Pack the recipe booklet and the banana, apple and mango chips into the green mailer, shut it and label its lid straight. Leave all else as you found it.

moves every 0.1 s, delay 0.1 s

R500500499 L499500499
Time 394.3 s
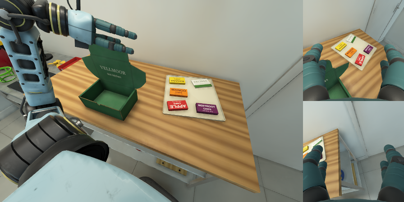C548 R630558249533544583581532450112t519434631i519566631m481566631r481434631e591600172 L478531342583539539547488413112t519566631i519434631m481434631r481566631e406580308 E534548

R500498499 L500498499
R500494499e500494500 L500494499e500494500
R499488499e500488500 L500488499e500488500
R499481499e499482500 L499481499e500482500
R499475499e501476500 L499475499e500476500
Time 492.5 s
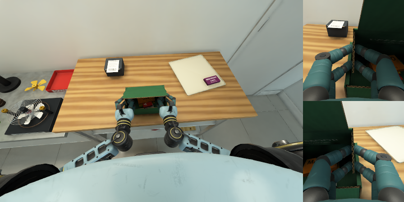C560 R518626328492523597600503507000t519493629i519506629m481506628r481493629e592609244 L466626324490523597599497511000t519507629i519494629m481493628r481506629e409609228 E495560

Rt500507497i500487494m500487494r500513494 L501501499t500493497i500513494m500513494r500487494
Rt500501500i500501500m500500499r500501500 Lt500499500i500499500m500501500r500500499
Rt500498500i500502500m500502500r500498500 Lt500502500i500498500m500498500r500502500
Rt500496500i500504500m500504500r500496500 Lt500504500i500496500m500496500r500504500
Rt500492500i500508500m500507500r500492500 Lt500508500i500493500m500493500r500508500
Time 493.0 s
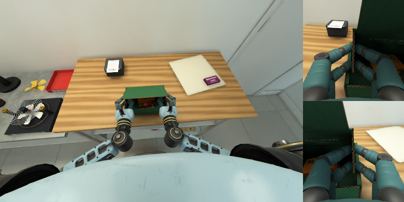C560 R518626328492523597600503507000t519492629i519508629m481509629r481492629e592609243 L467626324490523597599497511000t519508629i519491629m481491629r481508629e409609228 E495560

Rt500492501i500510501m500509501r500491501 Lt500509501i500491501m500491501r500509501
Rt500493502i500510501m500508502r500492502 Lt500507502i500491501r500508502
Ri500505501 Li500492501
Rm500502501 Lt500502501i500497501m500498501
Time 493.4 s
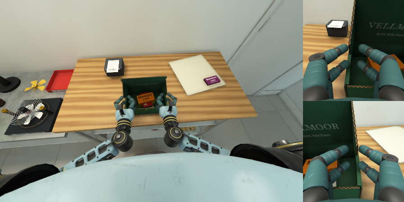C560 R518626328493523597600503507018t519483630i519517630m481517630r481484630e592610243 L467626324490523597599497511018t519517630i519483630m481483630r481516630e409610228 E495560

Li500500501r500502501
Rr500499500
Lr500501500
Li500501500
hold
R500499497 L500499497
R501498488 L501498486
R500497479t500505500i500496500m500496500r500505500e502498483 L499497475e499496477
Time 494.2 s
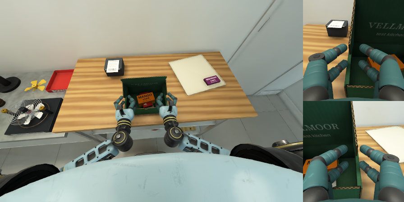C560 R518626328493523597600503507022t519482631i519520631m481519631r481481631e592609243 L467626324490523597599497511022t519519631i519480631m481481631r481519631e409609228 E495560

R492494475500497498500e499499482 L487496470500498502500e492491471
R482491478499494496500t500505500i500496500e495502488 L472494473499496504500e485485471
R470489486498490494500t500505500i500496500m500496500r500505500e489506499 L458495486497495505500
R461488494497488493500t500505500i500496500m500496500r500505500e484509508 L451497499495494504500
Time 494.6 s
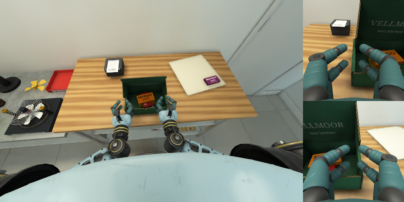C560 R516624322490523597600501510014t519486631i519516631m481515631r481485631e591609239 L463625315488523597599499513022t519519631i519481631m481481631r481519631e406607220 E495560

R455487502496486492500t500505500i500496500m500496500e478511516 L456500514492496502500e480484496
R451486506496484491500t500505500i500496500m500496500r500505500e474512521 L466503524490499499500e492493498
R449485507496483491500t500505500i500496500m500496500r500505500e471512525 L479506532487503496500e502503502
R449484507496482491500t500504500i500496500m500496500e469510529 L488508537485505493500e506509512
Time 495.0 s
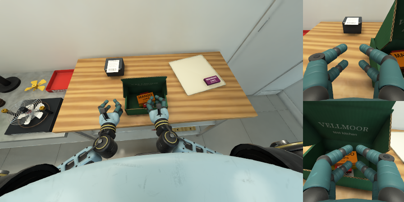C560 R504621320480528594597494522005t519491631i519512631m481512631r481490631e585613243 L450624316483529594599503517022t519519631i519481631m481481631r481519631e400601217 E495560

R452483506496482491500i500496500m500496500r500504500e471507531 L495509542483507490500e503509527
R456482504496482491500i500496500m500496500e473503531 L498511545482508489500e497505541
R462481501497483491500i500495500m500496500e479501530 L500511547481508488500e493500550
R469479498497482492500t500504498i500495498m500495498r500505498 L500511547481509489500e492496554
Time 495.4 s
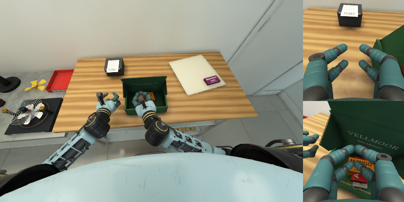C560 R485615323464536586589484543000t519495631i519509631m481508631r481494631e574616252 L445629331493549587599496510022t519519631i519481631m481481631r481519631e400603225 E495560

R476478494497482492500i500495497r500506497 L500510547481509488500e495493555
R480476491497482492500m500495497r500507497 L501510546481509488500e498491555
R484475489498482492500i500495498m500495498 L501510546481509488500
R487475487498482492500r500506498 L502510545481509489500
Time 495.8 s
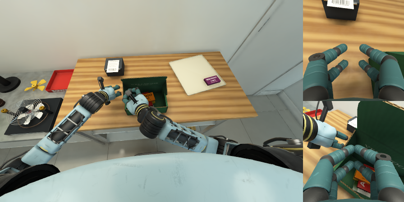C560 R476609321453542578578478559000t519495631i519508631m481507631r481494631e569615261 L445633345507565576599486503022t519519631i519481631m481481631r481519631e399602242 E495560

R489474487498482493500 L505508542481509489500
R491474486498482493500 L510506536482509488500
R492473486498482493500i500495498m500495498r500505498 L516503528482508488500
R492473485498482493500 L522499521482508488500
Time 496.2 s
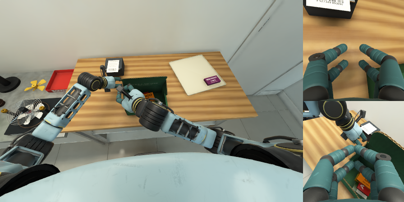C560 R470601317443549566562473574000t519496631i519508631m481507631r481495631e566613270 L446637360523578558596473498022t519519631i519481631m481481631r481519631e403599260 E495560

R493473486499482493500i500496498m500496498e488487528 L529496513481508489500
R494475488499482493500 L534494506481509489500
R498476491500482493500t500503499 L539492501482509490500
R501477494500482494500 L542490497482509490500
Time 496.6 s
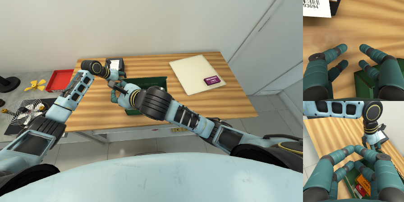C560 R467592312435555552542470585000t519496631i519508631m481507631r481495631e562609278 L454638366540584537591459497022t519519631i519481631m481481631r481519631e412595274 E495560

R507479499502482495500 L543490495482508490500
R512480503503483497500r500504497 L542491493483508490500
R519483510504483498500t500502498 L537494493487506492500
R525485515505483499500r500504498 L533497491491504495500
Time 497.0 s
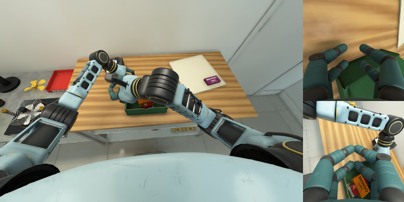C560 R468584310429560536519466592000t519496631i519508631m481508631r481495631e562604285 L469635365554583511584446499022t519519631i519481631m481481631r481519631e422590284 E495560

R531489521507484501500i500496498r500504498 L528501490495502497500
R534491524508485502500 L525504488
R533493524508487503500 L523505488
R529494521506489502500 L521505488
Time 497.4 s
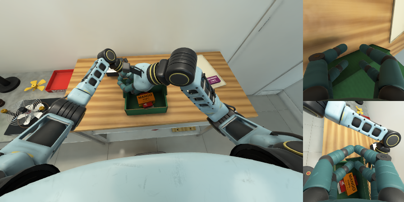C560 R477580317423558526501459591000t519495630i519508630m481507631r481494631e572602287 L480635362559581502581441500022t519519631i519481631m481481631r481519631e428590286 E495560

R519496513504493501500 L514503491
R509498506t500502499m500497498 L507502495
R502500501501499500500
R499500499
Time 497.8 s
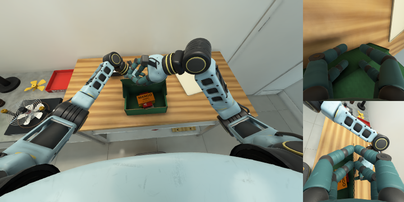C560 R485578323419555521492454588000t519495630i519508630m481507631r481494631e579600286 L485636359559581502581441500022t519519631i519481631m481481631r481519631e429592285 E495560

hold
hold
R499505501
R499511503
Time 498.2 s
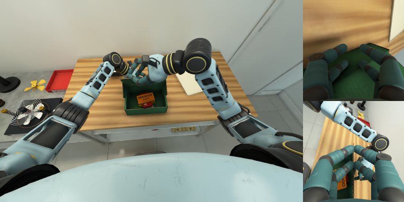C560 R485578323419555521492454588000t519495630i519508630m481508630r481495631e579600286 L485636359559581502581441500022t519519631i519481631m481481631r481519631e429592285 E495560

R499513502
R500512499
R500510495
R501510491i500497499
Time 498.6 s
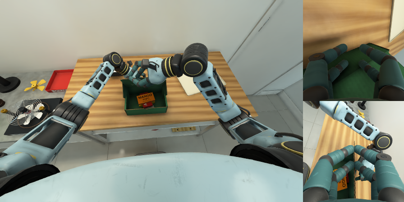C560 R484582323419554521492454588000t519495630i519508630m481507630r481496630e580601284 L485636359559581502581441500022t519519631i519481631m481481631r481519631e429592285 E495560

R501512488t500503499r500502499
R501514487499500500500m500498499
R501517487r500501499
R501519487m500499499
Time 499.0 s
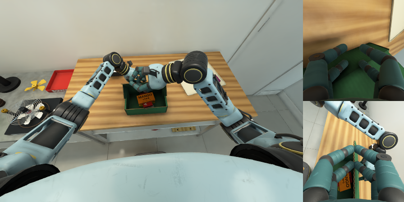C560 R485585320419554521492454588000t519495630i519508631m481507629r481495630e582603281 L485636360559581502581441500022t519519631i519481631m481481631r481519631e430592286 E495560

R501521487502500500500
R500521487506500500500m500496499r500504498
R500521488510500500500r500505498
R500522490512500501500m500495499
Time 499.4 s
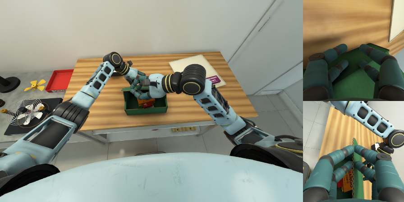C560 R485592315419553523493451587000t519495630i519508631m481509630r481493630e585605274 L485637359559581502581441500022t519519631i519481631m481481631r481519631e430592285 E495560

R500523494513500501500r500506498
R500524497515500501500t500502499m500494498
R500524500517500501500
R500524502518500502500t500508497i500489495m500486495r500513495
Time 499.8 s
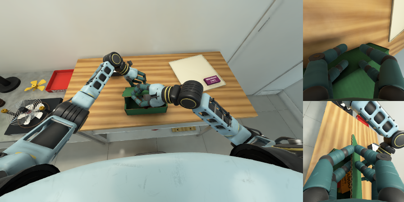C560 R485599314418549530493439579000t519495630i519508631m481510631r481494630e590607265 L485636360559581502581441500022t519519631i519481631m481481631r481519631e429592286 E495560

R500526505519500501500t499512494i500482490m500479490r500519490
R500527508519501501500t499513494i500481490m500478489r500520489
R500523510514501499500t498513493i500481489m500477488r500520488
R500518512t498514493i500480489m500475487r500521488
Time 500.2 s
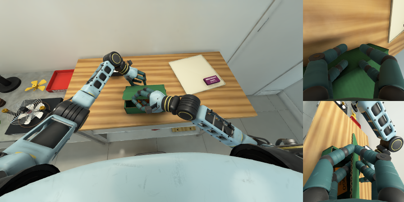C560 R485605314416537540495421561000t521496630i519507630m481510631r481497630e594607258 L485636362559581504581441500022t519519631i519481631m481480631r481519631e430591287 E495560

Rt497516492i500479488m500473486r500521487
R500511511499502499500i500479488m500471485r500521487
Rt498520490i500478487m500468483r500522486 L500501494
Rt499522489i500478487m500466482r500522485
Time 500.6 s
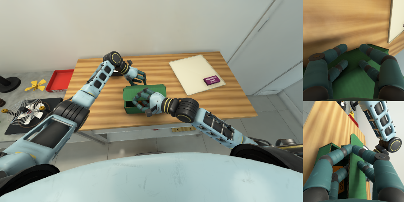C560 R485607315416535542494418557000t519492632i519503629m481514632r481499630e596606256 L485636361559581503581441500022t519519631i519481631m481481631r481519631e430591287 E495560

Rt499523488i500478486m500465481r500523484
Rt499524487i500477485m500463480r500524483
R500506506t499525486i500476484m500462479r500525482
R500499506492502499500t499526486i500476483m500462478r500526481
